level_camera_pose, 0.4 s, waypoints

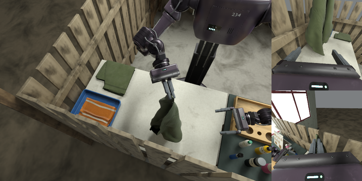R 85 614 279, 24 31 -92, -97 0 -25, 4. L 372 918 256, -94 34 1, 1 0 100, 110. Base. Camera 1211, -8 89 45, 100 9 0
R521653320524531408403500475004 L593729314406534501501500600110 B500500500

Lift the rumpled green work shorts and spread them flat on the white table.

R521653320523530408404493473006 B499500500
